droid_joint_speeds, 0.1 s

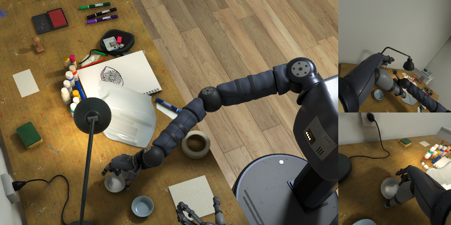R joints 70 18 -66 50 27 -69 98, 786 -215 791, 31 21 -93, 57 -82 0, 66, tips 15 -8 124, 15 102 125, 6 44 74, -10 40 66, -21 39 60. L joints 47 23 -15 96 -97 54 -141, 613 66 1092, -4 -98 -21, -95 10 -29, 96, tips 15 12 123, 21 -106 124, 4 -106 125, -13 -107 122, -28 -104 102. Torso joints 574. Camera 931 413 2374, -24 -45 -86, -91 40 5

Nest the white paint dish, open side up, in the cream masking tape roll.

[-0.04, -0.03, -0.01, -0.07, -0.03, 0.07, 0.02, 0.31, 0.000, 0.000, 0.000, 0.000, 0.000, 0.000, 0.000, 0.000, 0.000, 0.000, 0.000, 0.000, 0.000, 0.000, 0.000, 0.00, 0.00, 0.00, 0.00, 0.00, 0.00, 0.00, 0.00, 0.000, 0.000, 0.000, 0.000, 0.000, 0.000, 0.000, 0.000, 0.000, 0.000, 0.000, 0.000, 0.000, 0.000, 0.000, 0.000]
